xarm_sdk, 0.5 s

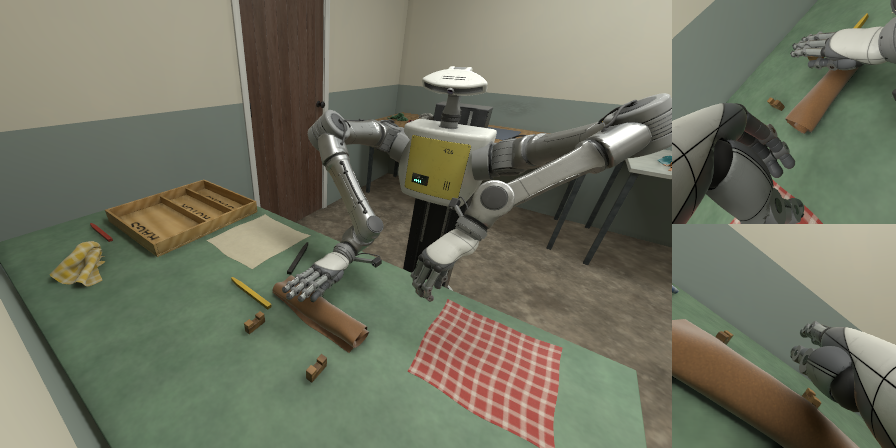R 791 -38 844, 61 -1 -79, 79 -2 61, 39, tips 30 105 101, 28 154 105, 5 166 110, -19 156 105. L 663 198 944, 0 0 -100, -89 45 0, 32, tips 15 -27 134, 25 -75 135, 6 -75 136, -11 -75 132. Base. Camera 1235 318 1410, -72 -49 -50, -58 82 3
right.set_servo_cartesian([791.3, -37.7, 843.8, 142.5, -0.1, 88.8])
right.set_gripper_position(323)
right.move_thumb(30.4, 104.5, 101.3)
right.move_index(28.4, 154.4, 104.6)
right.move_middle(5.0, 165.9, 110.3)
right.move_ring(-19.3, 156.5, 105.5)
left.set_servo_cartesian([663.0, 197.8, 944.3, 179.9, 0.0, -116.7])
left.set_gripper_position(260)
left.move_thumb(14.6, -26.8, 134.4)
left.move_index(25.0, -74.9, 135.4)
left.move_middle(6.4, -74.5, 135.6)
left.move_ring(-11.5, -74.9, 131.7)
base.move(0.0, 0.0, 0.0)

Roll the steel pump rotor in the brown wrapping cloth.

right.set_servo_cartesian([776.9, -37.7, 816.8, 143.0, 0.2, 88.7])
right.set_gripper_position(326)
right.move_thumb(30.9, 104.4, 101.5)
right.move_index(28.6, 154.0, 105.4)
left.set_servo_cartesian([663.2, 197.7, 944.1, 179.9, 0.0, -116.7])
left.set_gripper_position(259)
left.move_thumb(14.8, -26.1, 134.4)
left.move_index(25.0, -74.5, 135.3)
left.move_middle(6.4, -74.7, 135.6)
left.move_ring(-11.5, -75.3, 131.7)
base.move(0.0, 0.1, 0.0)
